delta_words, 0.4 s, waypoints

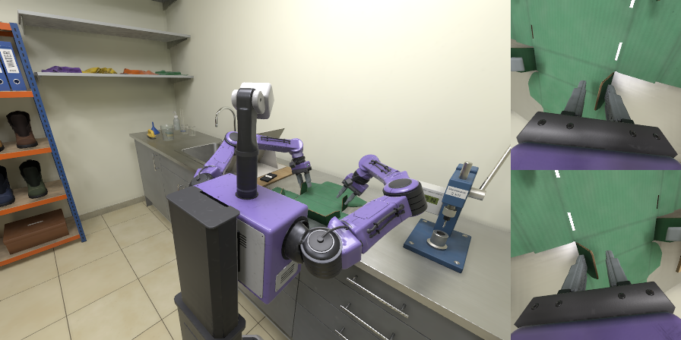R 426 522 949, -30 91 28, -66 -41 63, 36. L 276 523 1090, 29 91 -28, -67 40 63, 36. Base. Camera 579, 1 37 93, 100 -2 0

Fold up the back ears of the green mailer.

R right 17 down 12 near 21 tipnear 6 ccw 5 tipright 2 close 27 L left 21 down 12 away 16 tipaway 1 cw 5 tipleft 6 close 27 B500500500
